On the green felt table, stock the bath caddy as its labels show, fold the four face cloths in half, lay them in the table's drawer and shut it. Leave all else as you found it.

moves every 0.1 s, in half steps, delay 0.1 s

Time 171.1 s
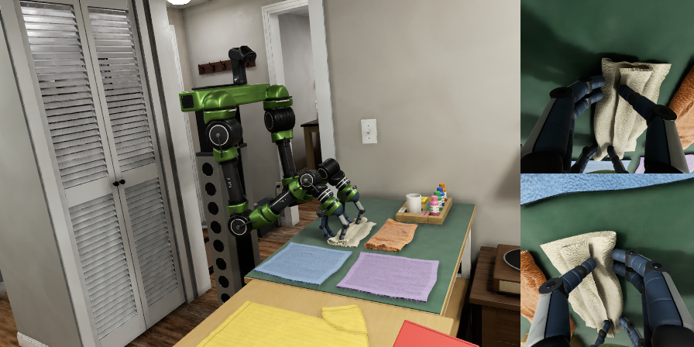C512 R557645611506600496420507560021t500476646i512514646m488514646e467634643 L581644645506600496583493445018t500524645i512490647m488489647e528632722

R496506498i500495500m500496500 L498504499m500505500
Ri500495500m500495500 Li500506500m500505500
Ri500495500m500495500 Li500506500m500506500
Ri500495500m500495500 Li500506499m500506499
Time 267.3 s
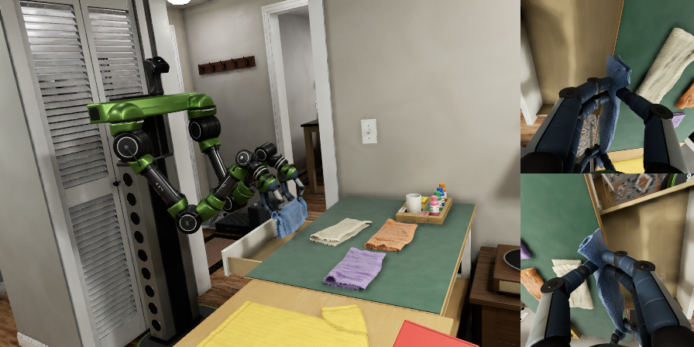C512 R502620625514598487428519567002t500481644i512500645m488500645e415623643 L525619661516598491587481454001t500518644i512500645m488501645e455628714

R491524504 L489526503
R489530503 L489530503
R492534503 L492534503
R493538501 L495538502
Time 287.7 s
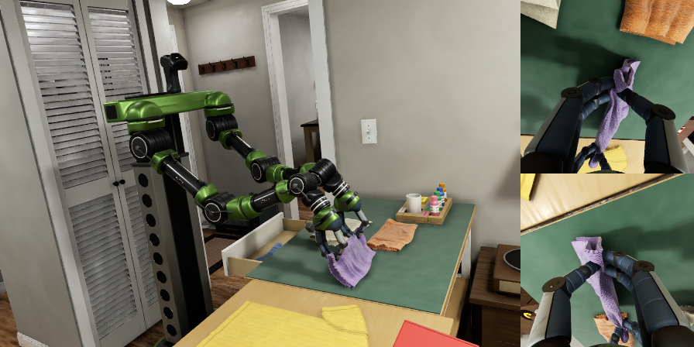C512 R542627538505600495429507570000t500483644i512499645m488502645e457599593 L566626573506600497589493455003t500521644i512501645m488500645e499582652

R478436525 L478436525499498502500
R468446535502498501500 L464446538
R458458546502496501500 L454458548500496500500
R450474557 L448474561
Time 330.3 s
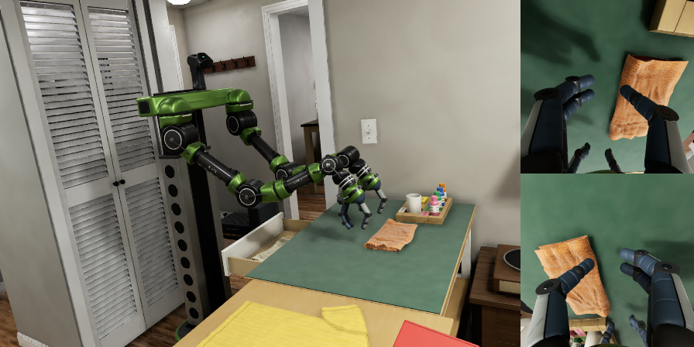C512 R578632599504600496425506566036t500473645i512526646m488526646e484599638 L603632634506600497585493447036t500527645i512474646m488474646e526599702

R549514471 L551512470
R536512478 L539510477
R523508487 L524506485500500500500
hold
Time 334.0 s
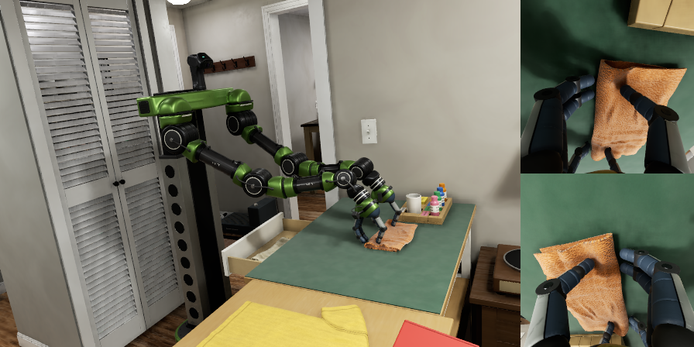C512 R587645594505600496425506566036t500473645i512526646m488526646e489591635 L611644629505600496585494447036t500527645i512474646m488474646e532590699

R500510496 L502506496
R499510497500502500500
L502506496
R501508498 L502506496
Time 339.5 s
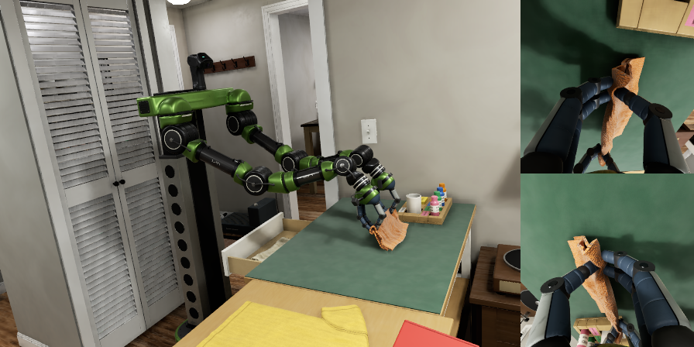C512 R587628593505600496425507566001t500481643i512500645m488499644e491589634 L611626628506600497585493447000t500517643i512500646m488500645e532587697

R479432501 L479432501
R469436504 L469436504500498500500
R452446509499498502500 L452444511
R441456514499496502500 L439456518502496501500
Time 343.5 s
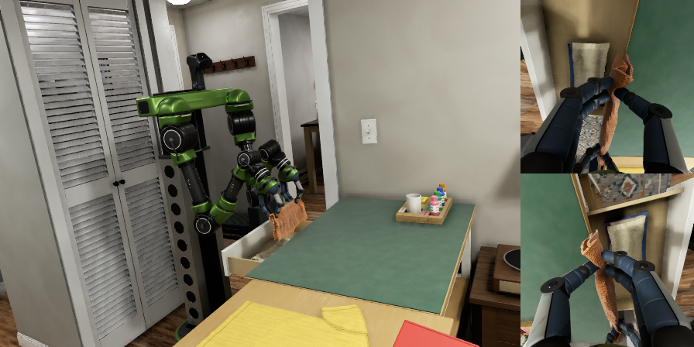C512 R500621627504600497423505563001t500482643i512500645m488499644e432632656 L523620663505600498587495451000t500517643i512500646m488500645e485629726

hold
L501502498
hold
hold
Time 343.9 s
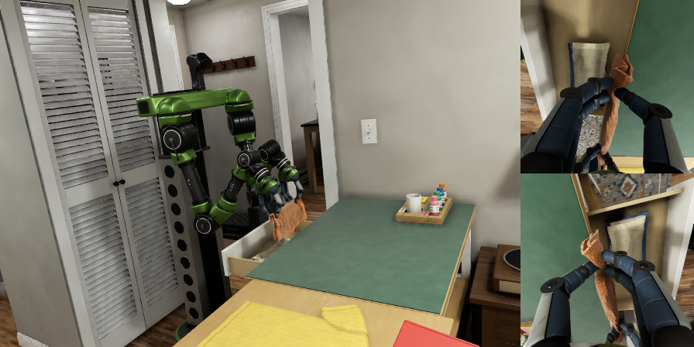C512 R500621627504600497423505563001t500482643i512500645m488499644e432632656 L523620663505600498587495451000t500517643i512500646m488500645e485629726

hold
hold
hold
hold
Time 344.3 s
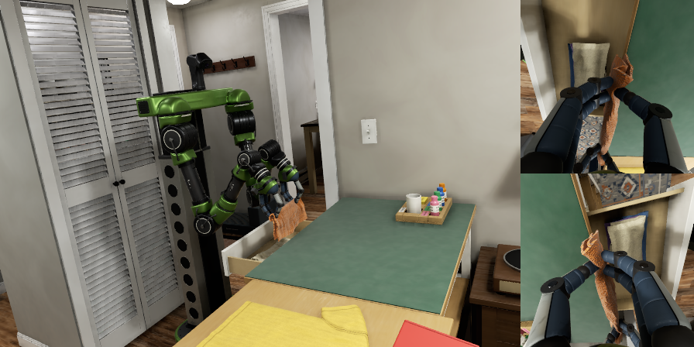C512 R500621627504600497423505563001t500482643i512500645m488499644e432632656 L523620663505600498587495451000t500517643i512500646m488500645e485629726

hold
R500510496 L499510497500502500500
R500516496 L499518497499502502500
R499526497 L499528497
R499530497499498497500 L501532498498500499500
R502536496 L501538498
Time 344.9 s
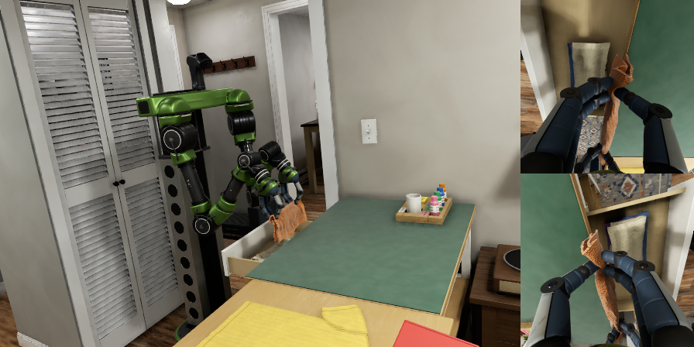C512 R500624627504600497423505563001t500482643i512500645m488499644e429633657 L523623663504600497587495451000t500517643i512500646m488500645e484630728

R502540496497500496500 L502540496497500496500
R505544496497500496500 L502544496498500495500
R505548494496500495500 L505546496498500495500
R503550495 L503548495
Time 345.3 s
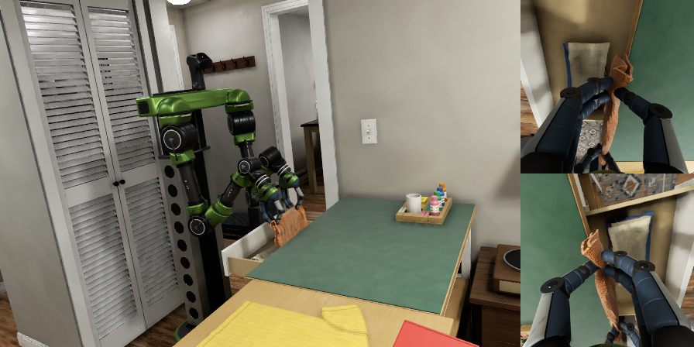C512 R500630627506600495422507563001t500482643i512500645m488499644e422634659 L523629663506600496587493451000t500517643i512500646m488500645e482631734

R500552496 L502550496499500497500
R496554500 L496554500
R492554503 L491554504
R485554508 L485554508
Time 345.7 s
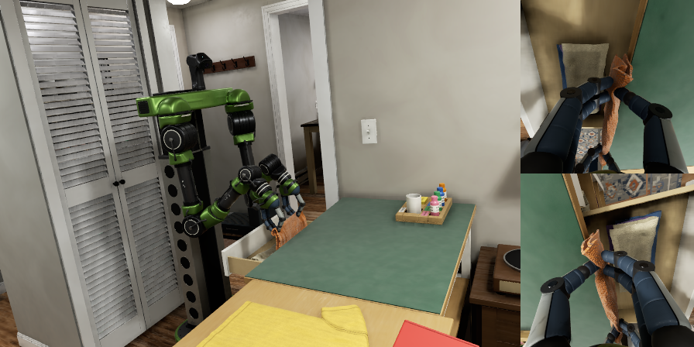C512 R500639627507600494422509562001t500482643i512500645m488499644e415634662 L523638663508600496587491451000t500517643i512500646m488500645e480633739

R479552509502500501500 L481552510499500502500
R476548512 L477550513
R472546515 L474546516501500503500
R471546516502500501500 L471544516
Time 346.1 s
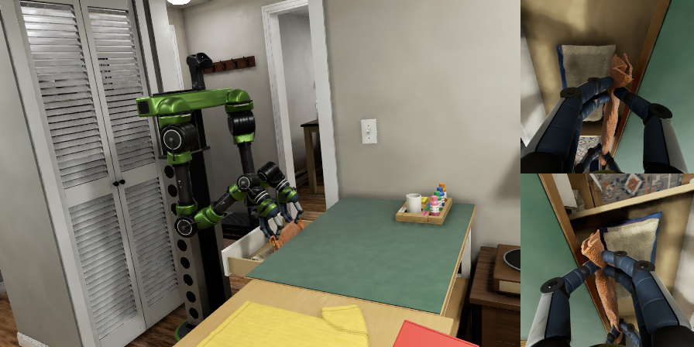C512 R497646629506600495422508563001t500482643i512500645m488499644e407634665 L520645665507600495587492451000t500517643i512500646m488500645e477634747

R471544516 L470544518
R472544515501500503500 L471542516501500503500
R472542515501500503500 L472542515
R473542513 L474542516
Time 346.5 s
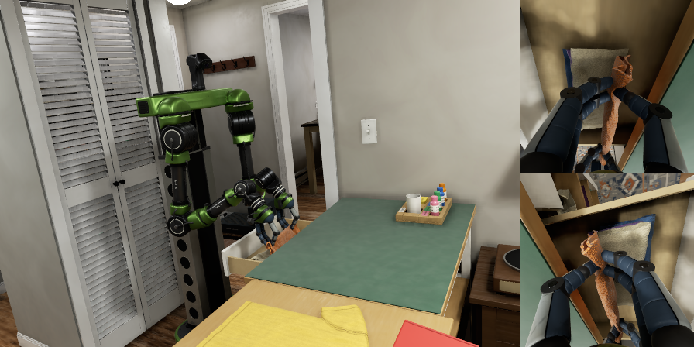C512 R492653632506600495422507563001t500482643i512500645m488499644e399633667 L515652668506600496587493451000t500517643i512500646m488500645e475634753

R475540514502500501500 L475540514502500501500
R476538512504500502500 L477536513
R478536511 L478534511503500504500
R482532509 L481532510
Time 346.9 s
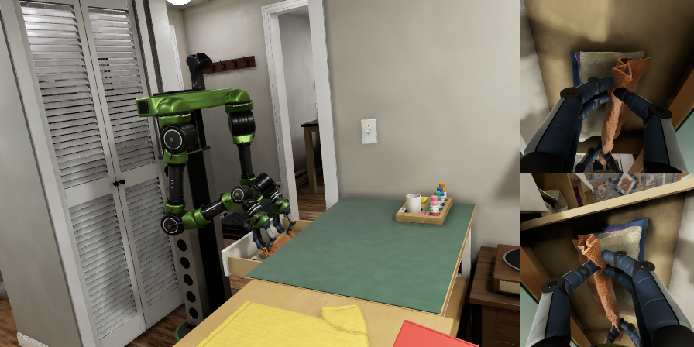C512 R487660635505600496422506563001t500482643i512500645m488499644e392631668 L510659671505600497587494451000t500517643i512500646m488500645e474634759

R482530509 L482530509
R483524507 L484524510
R483520507 L485520508
hold
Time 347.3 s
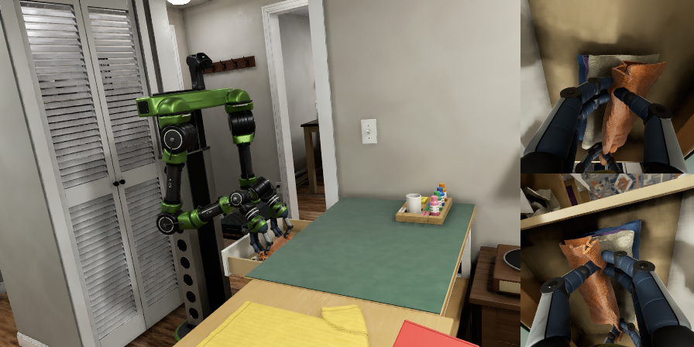C512 R484664637504600497422505563001t500482643i512500645m488499644e388630669 L507663673504600497587495450000t500517643i512500646m488500645e473634762

L496508500
hold
R499504497
hold
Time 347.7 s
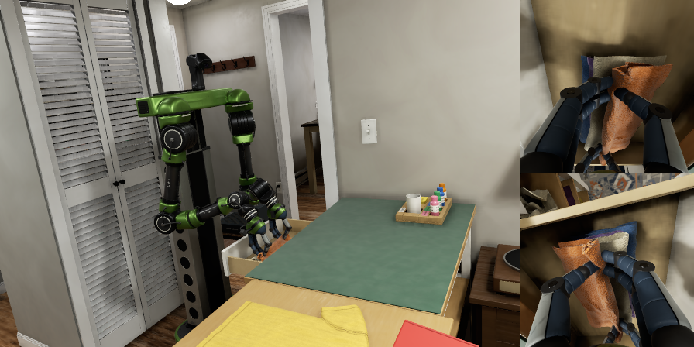C512 R483664637504600497422505563001t500482643i512500645m488499644e387630669 L506664674504600497587495450000t500517643i512500646m488500645e473634763

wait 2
R498502499 L498502499
R496502500t500513496i500494496m500495497 L495502502t500487495i500507495m500506496
R493504501t500505500i500508500m500509501 L494502503t500496500i500493499m500492500
R492504503t500501502i500515501m500516502 L491502504t500499502i500486501m500486502
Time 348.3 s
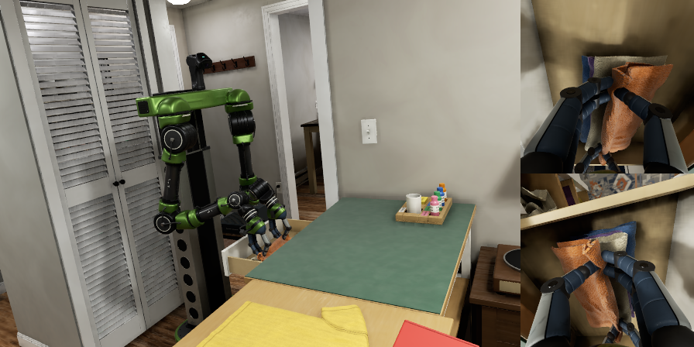C512 R483664638504600497422505563001t500482644i512501645m488500645e386629670 L506664674504600497587495450000t500516643i512499646m488499645e473634763

R492502503t500494502i500521501m500522502 L491504504t500508502i500479501m500479501
R491502504t500497502i500514501m500515501 L491504504t500505502i500486501m500486501
R489502503t500491500i500514500m500514500 L489502503t500510501i500486500m500486500
R487504504t500493500i500507500m500507500 L488502505t500507500i500492500m500492500
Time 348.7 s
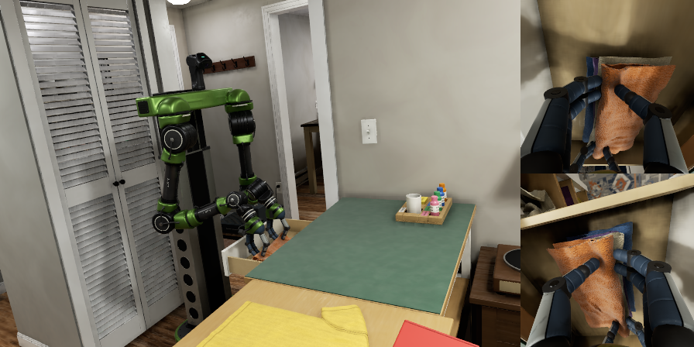C512 R481664639504600497422506563026t500479646i512522647m488522647e384629670 L504664675504600497587495451026t500521646i512479647m488479647e473634765

R486504506 L485502508i500495500m500495500
R485502508 L484502510
R482500509 L482500509
R482500509 L483500507
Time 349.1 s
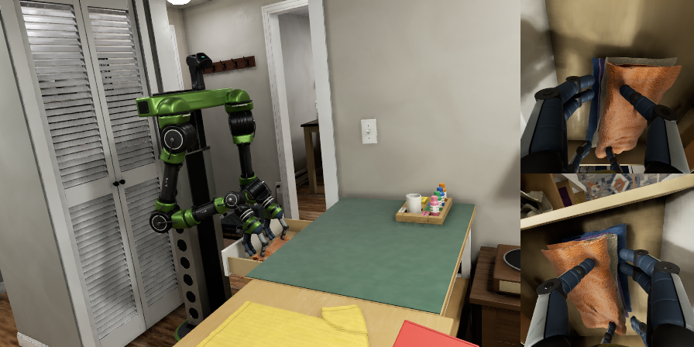C512 R479664640504600497422506563036t500473646i512526647m488526647e380627670 L501664677504600497587495451036t500527645i512474647m488474646e473633767

R483498507 L485496508
R486494506 L486492506
R489486503 L488486505
R492480503 L492482503
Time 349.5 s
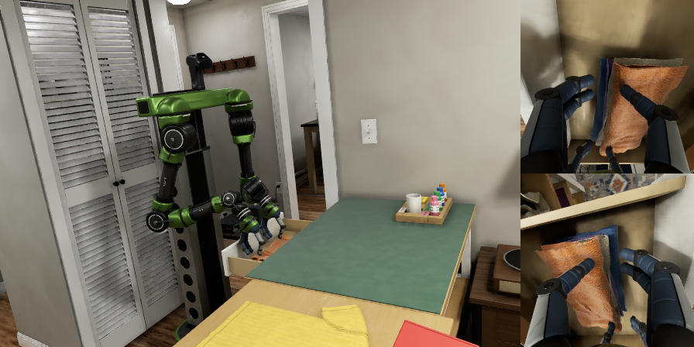C512 R476663642504600497422506563036t500473646i512526647m488526647e377626669 L499662678504600497587495451036t500527645i512474647m488474646e473633768

R496484500 L495486502
R499492497 L498490499
R503488495 L502486496
R504478493 L505478496
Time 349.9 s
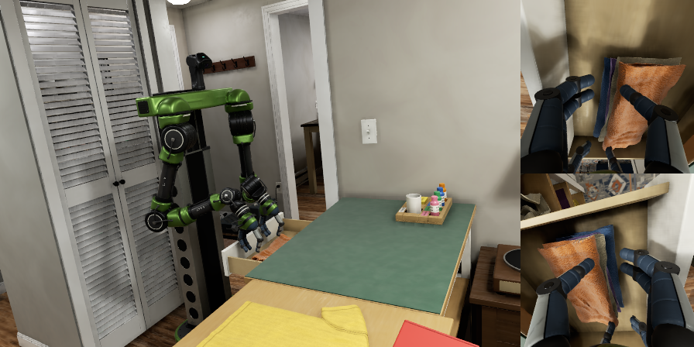C512 R475660643504600497422506563036t500473646i512526647m488526647e377626669 L498660679504600497587495451036t500527645i512474647m488474646e473633768

R506470492 L508472493
R509470491 L509470491
R506480492 L509478491
R505490494
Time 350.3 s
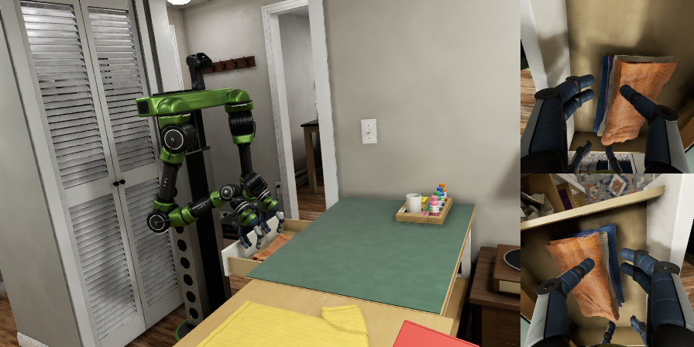C512 R476655642505600497422506563036t500473646i512526647m488526647e381627669 L499654678504600497587495450036t500527645i512474647m488474646e473634765

hold
hold
hold
R501500494 L499492497498500495500
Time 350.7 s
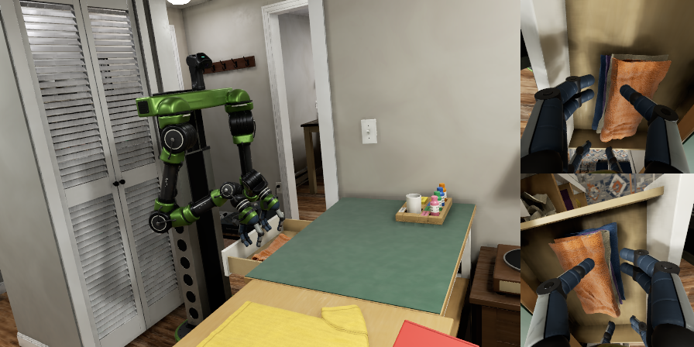C512 R477654642504600497422505563036t500473646i512526647m488526647e381628669 L499654678504600497587495451036t500527645i512474647m488474646e473634764

R502496492 L499482497496500491500t500495499i500504499m500503499
R504492488 L498476499492502485500t500497500i500503500m500503500
R504490488 L498476499490502481500t500495500i500505500m500504500
R506488485 L498482499487502477500t500496500i500504500m500504500
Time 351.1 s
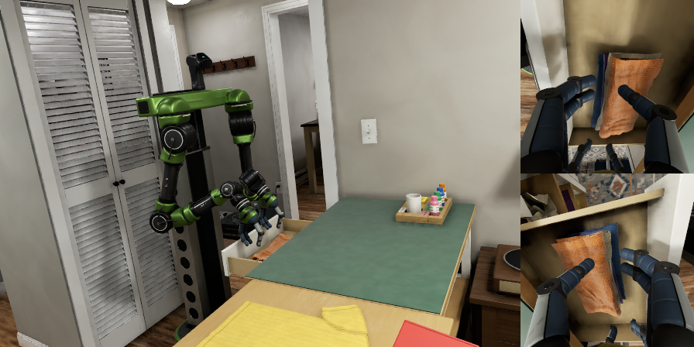C512 R477653641504600497422505563036t500473646i512526647m488526647e382628669 L499649678513599493586485450028t500523645i512478646m488477646e474634766

R505486482 L496488500485502476500t500496500i500505500m500504500
R506486480 L494492499484502474500t500496500i500504500m500504500
R507488479 L494496499485500472500t500496500i500504500m500504500
R508488477 L492496498484500471500t500496500i500504500m500504500
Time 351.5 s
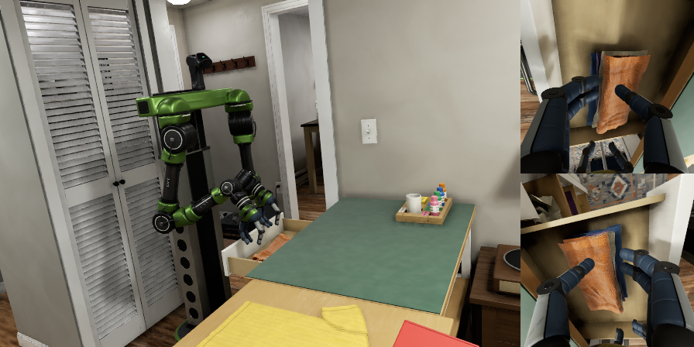C512 R478650638504600497422505563036t500473646i512526647m488526647e386629670 L499648678526595485582470452020t500518645i512482646m488481646e476633772

R508490475 L491498500484500471500t500496500i500504500m500504500
R508490475 L488500501483500473500t500496500i500504500m500504500
R508492477 L488500501484500474500t500496500i500504500m500504500
R506494476 L488502501486500475500t500496500i500505500m500504500
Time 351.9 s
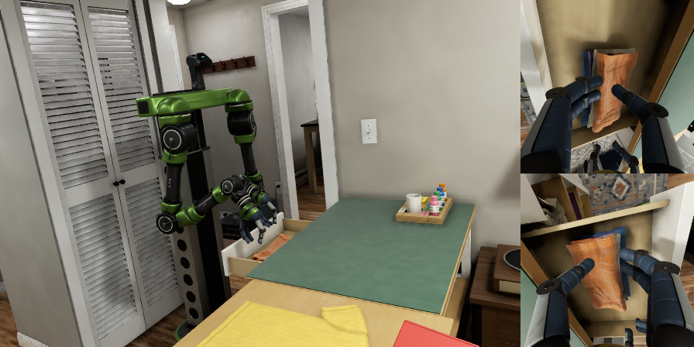C512 R479648635504600497422505563036t500473646i512526647m488526647e390630671 L497647678541588476576452456010t500514645i512487646m488486646e480631778

R505496478 L489502499487500477500t500496500i500505500m500504500
R506500480 L491504500488500480500t500496500i500505500m500504500
R506500485 L494502499490500484500t500496500i500505500m500504500
R504500488 Lt500496500i500505500m500504500
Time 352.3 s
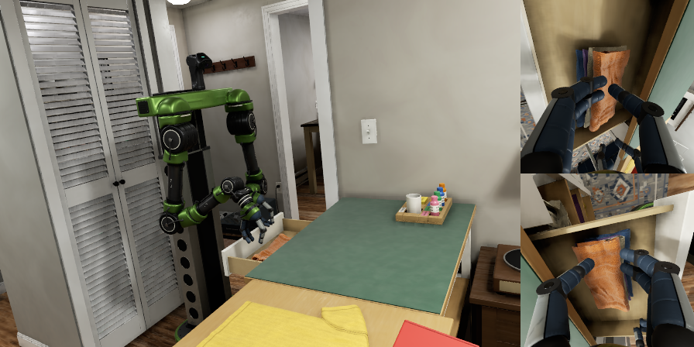C512 R480647632504600497422505563036t500473646i512526647m488526647e393631671 L496647679552579469569439460000t500508645i512493647m488491646e483630780

L497502496t500496500m500504500
Lm500504500
Lt500495498i500504498m500504499
Lt500488494i500511495m500509496
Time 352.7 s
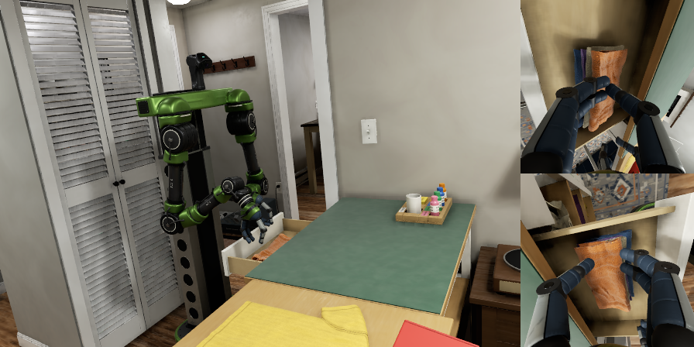C512 R480647632504600497422505563036t500473646i512526647m488526647e393631671 L496646679553579469568438460000t500505645i512495647m488494646e484630780

Lt500482489i500516492m500514493
Lt500489494i500510496m500508496 B496500500
Lt500497499i500504499m500502499 B485500500
Lt500501501i500501500m500499501 B470500500
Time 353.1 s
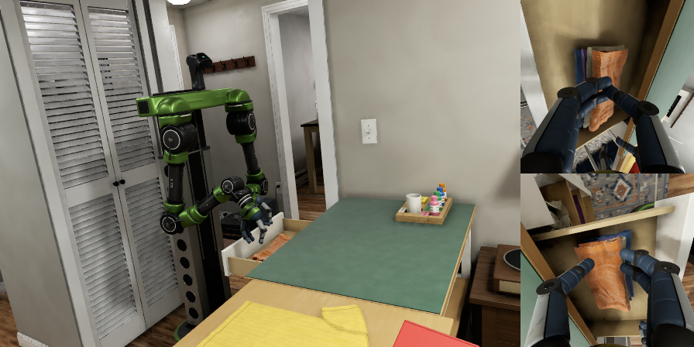C512 R478647633504600497422505563036t500473646i512526647m488526647e391631672 L493647680553579469568439460000t500503644i512497646m488496645e482630781

R493500501500500500500 Li500501499 B457500500
Li500501499 B448500499
B444500499
B446500500
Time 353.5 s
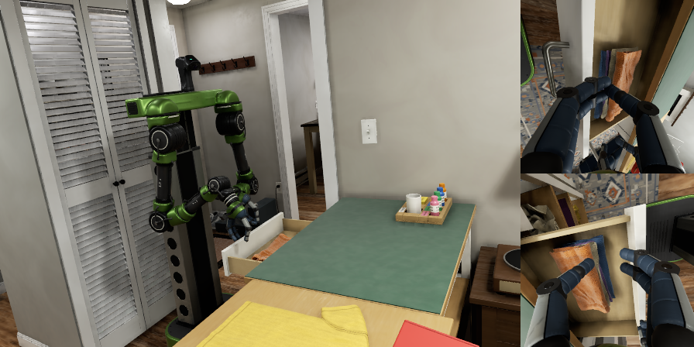C512 R459647645504600497422505563036t500473646i512526647m488526647e372631684 L475646692553579469568438460000t500504645i512496646m488495646e464630793

L505504494500500500500m500501499 B453500500
B465500500
R505506494 B480500500
hold
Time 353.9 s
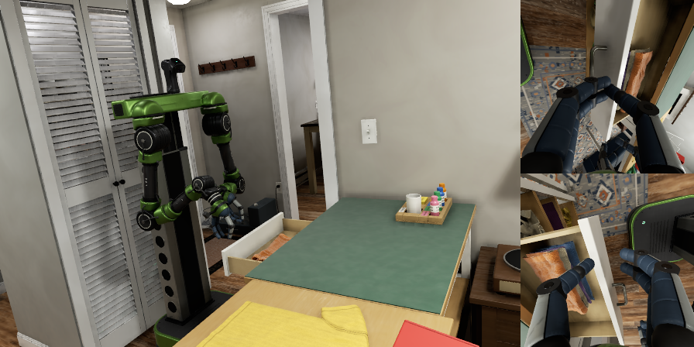C512 R446647654504600497422506563036t500473646i512526647m488526647e360631692 L461646701554578468568438460000t500504645i512496646m488495646e450630802

hold
hold
hold
L495500502
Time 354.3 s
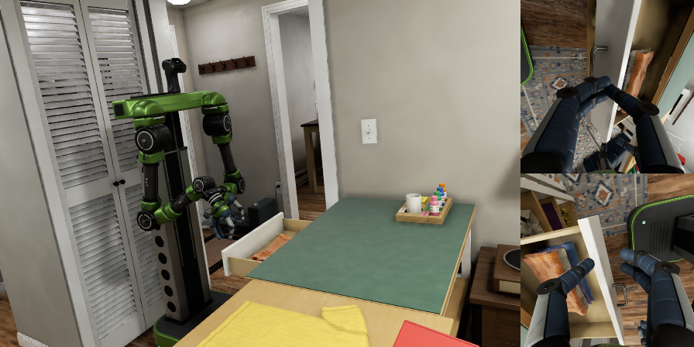C512 R447647653504600497422505563036t500473646i512526647m488526647e360631692 L463647700553579469568438460000t500504645i512496646m488495646e450630801

hold
hold
hold
hold
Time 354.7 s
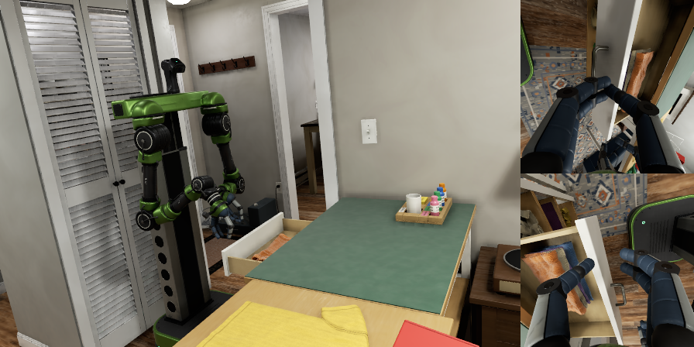C512 R446647653504600497422505563036t500473646i512526647m488526647e360631692 L462646700553579469568438460000t500504645i512496646m488495646e450630802

hold
hold
L500512496
L501524494
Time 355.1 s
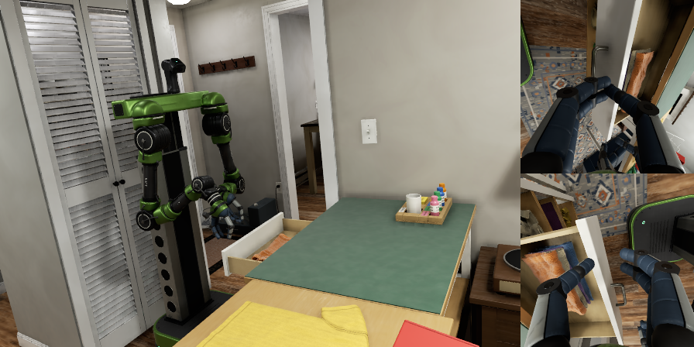C512 R446647653504600497422505563036t500473646i512526647m488526647e360631692 L462647700553579469568438460000t500504645i512496646m488495646e450630802

L500542496
L499556497499500497500
L498568499
L498574499
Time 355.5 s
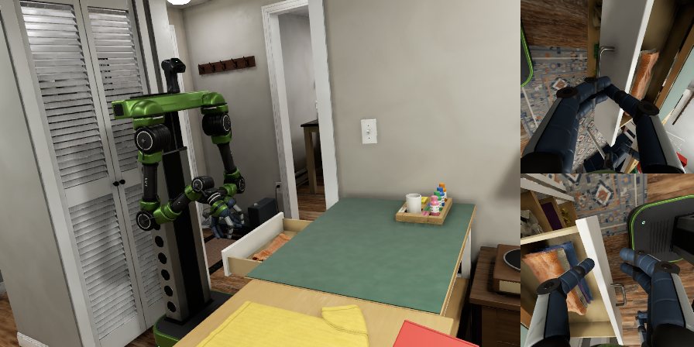C512 R447647653504600497422505563036t500473646i512526647m488526647e360631692 L462656700554578468567437461000t500504645i512496646m488495646e451630802

L499576497499500497500
L502574496
L503568495
L505560494498500499500
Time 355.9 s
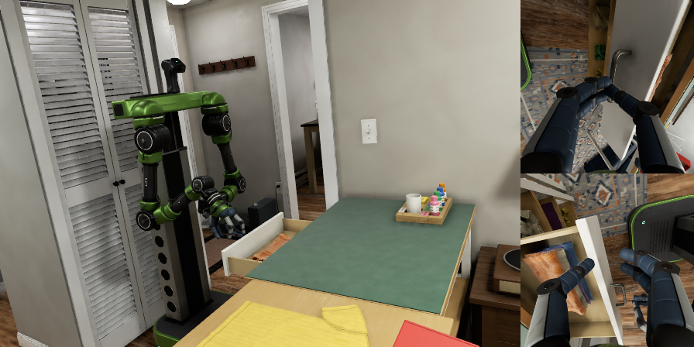C512 R447647653504600497422505563036t500473646i512526647m488526647e360631692 L462668700555577468566436461000t500504645i512496646m488495646e451630802

L508548493
L512538490
L515526488
L518516487
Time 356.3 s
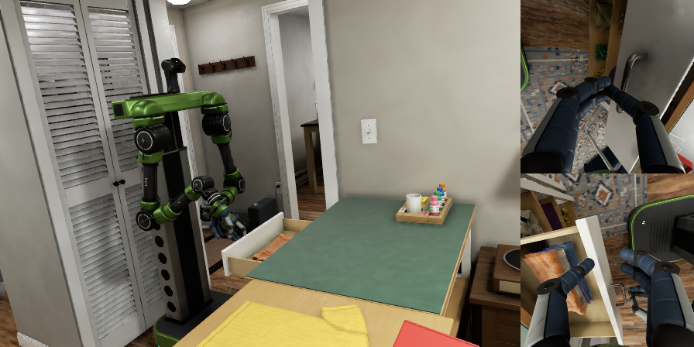C512 R447647653504600497422505563036t500473646i512526647m488526647e360631692 L464673699556577468566436462000t500504645i512496646m488495646e450630802

L518508487
L518504487
L519502485
L523502482t500498498i500504498m500504498
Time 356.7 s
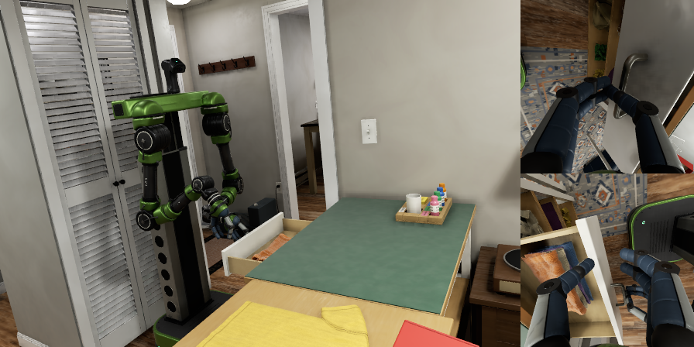C512 R446647653504600497422505563036t500473646i512526647m488526647e360631692 L466674697556576467566436462000t500501643i512495647m488494646e448631802

L529504479t500493495i500510495m500510495
L535506476t500489492i500516491m500516492
L542506472i500516492
L543506469t500494496i500515493
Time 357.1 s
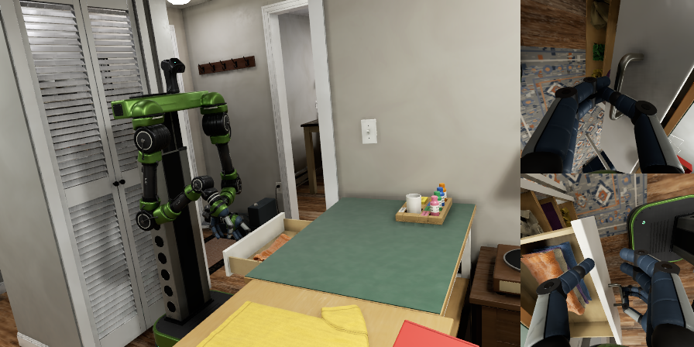C512 R446647653504600497422505563036t500473646i512526647m488526647e360631692 L470674695556576467566435462000t500495638i512496645m488496645e446631801

L546508468i500514494m500513494
L549506467i500513494
L550506465
L553506464t500495497
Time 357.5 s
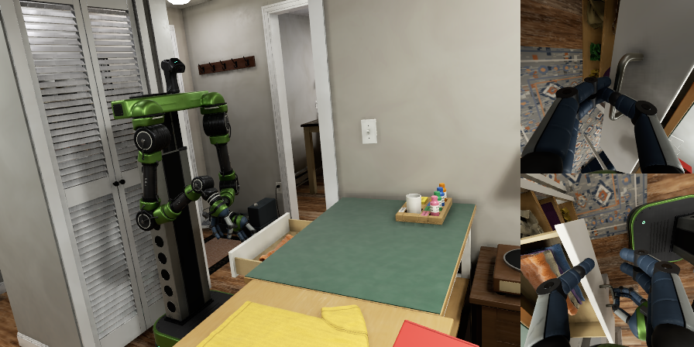C512 R446647653504600497422505563036t500473646i512526647m488526647e360631692 L477674690556576467566435462000t500495638i512497645m488496645e443632798

L553506464
L553506462t500496496i500512494m500512494
L553506464m500512495
L553506462m500511495
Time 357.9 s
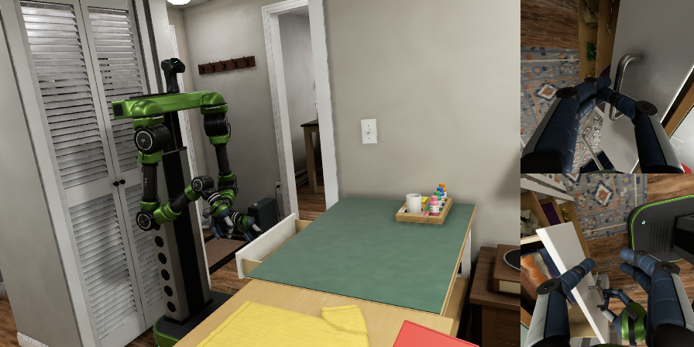C512 R446647653504600497422505563036t500473646i512526647m488526647e360631692 L484674685556576467566436462000t500495637i512497645m488496645e441633794

L553506462t500497497i500511495
L553506462
L553506462t500498498
L553504462i500510496
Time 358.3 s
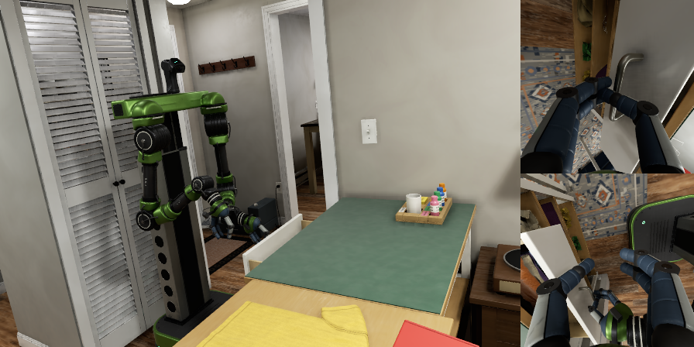C512 R446647653504600497422505563036t500473646i512526647m488526647e360631692 L493674680556576467566435462000t500495635i512498645m488497644e439633788

L553504462m500509496
L553504462i500509496
L553504464t500498498
L553504464t500499498
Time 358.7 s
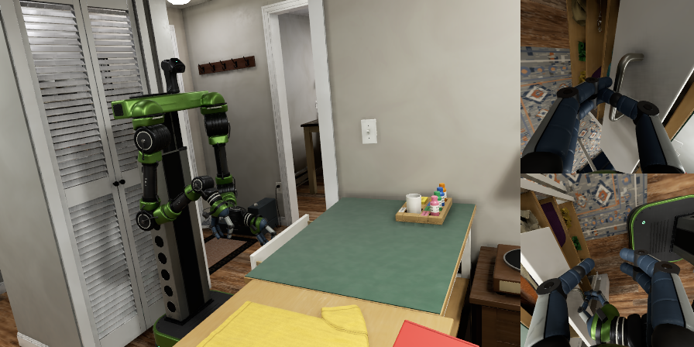C512 R446647653504600497422505563036t500473646i512526647m488526647e360631692 L501674675556576467566436462000t500494635i512498645m488497644e440634782

L553504462
L553504462i500508497m500508497
L553504464
L550504465t500500499m500507497
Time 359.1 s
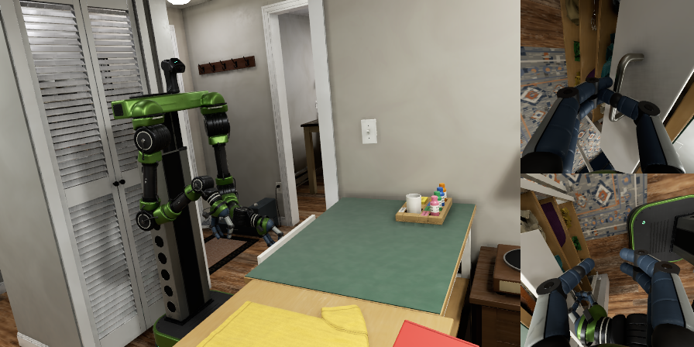C512 R446647653504600497422505563036t500473646i512526647m488526647e360631692 L508674670556576467566435462000t500494634i512499645m488498644e441634776

L546504468
L543502469
L540502471
L536502474m500506498
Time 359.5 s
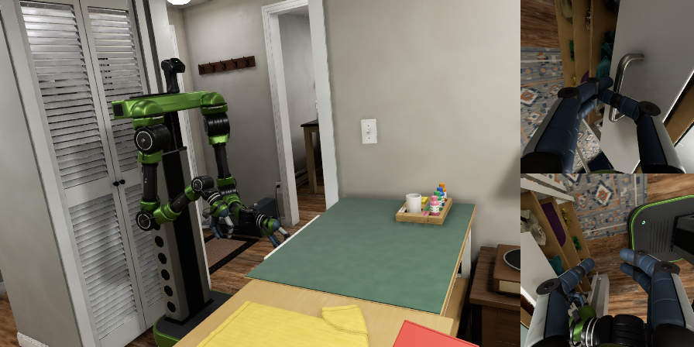C512 R446647653504600497422505563036t500473646i512526647m488526647e360631692 L514674667556576467566436462000t500494633i512499644m488498644e443634771

L533502476
L527502478
L520502483
hold
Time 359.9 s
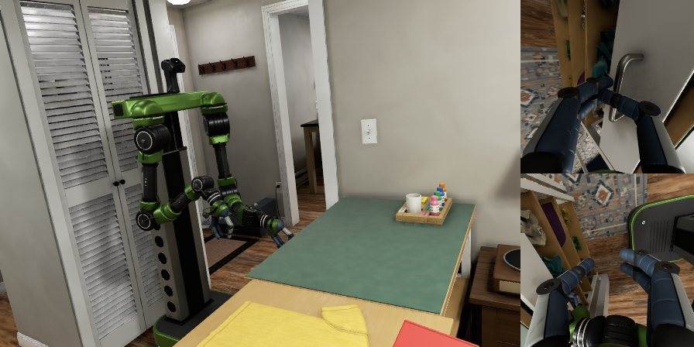C512 R446647653504600497422505563036t500473646i512526647m488526647e360631692 L517674665556576467566435462000t500494633i512499644m488498644e444634768

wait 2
L509502491
L511502488
L515502485501502498500
L517502484499502497500
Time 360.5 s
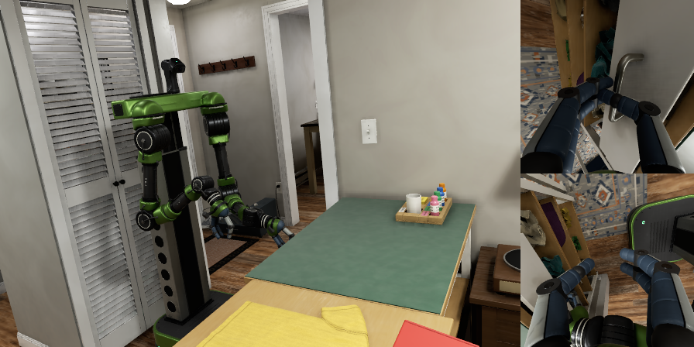C512 R446647653504600497422505563036t500473646i512526647m488526647e360631692 L518674664556576467566435462000t500494632i512499644m488498644e444634767

L518502482498502495500m500505498
L518502482497500494500
L518502482497500494500
L518502482497500494500
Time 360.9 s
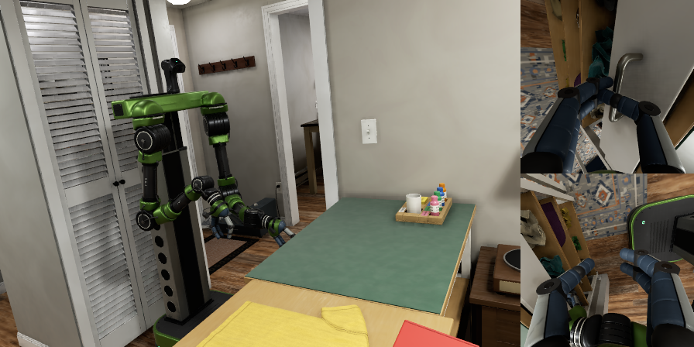C512 R446647653504600497422505563036t500473646i512526647m488526647e360631692 L519674663558574466563432462000t500494632i512499644m488498644e445634766

L518502482497500494500
L518500482497500494500
L518500482497500494500
L518500482497500494500
